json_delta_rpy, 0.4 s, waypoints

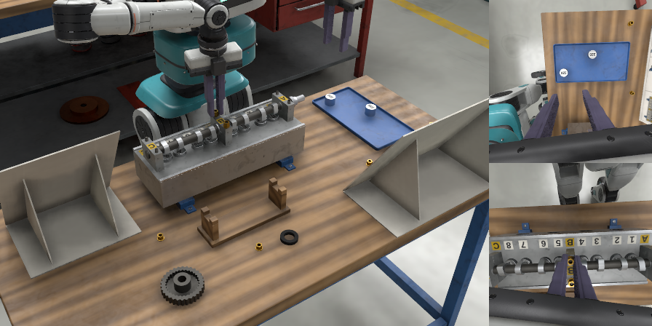R 308 -168 170, 0 0 -100, 30 95 0, 12. L 320 240 226, 0 0 -100, 100 1 0, 50. Base. Camera 1321 -900 995, -61 49 -62, 63 78 0

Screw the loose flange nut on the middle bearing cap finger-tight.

{"right": {"position": {"x": 0.2, "y": -1.3, "z": -0.1}, "rotation": {"roll": 0.0, "pitch": 0.0, "yaw": -52.1}, "grip": 0.00}, "left": {"position": {"x": 0.1, "y": -0.1, "z": 0.0}}, "base": {"forward": -0.1, "left": 0.0, "turn_left": 0.0}}
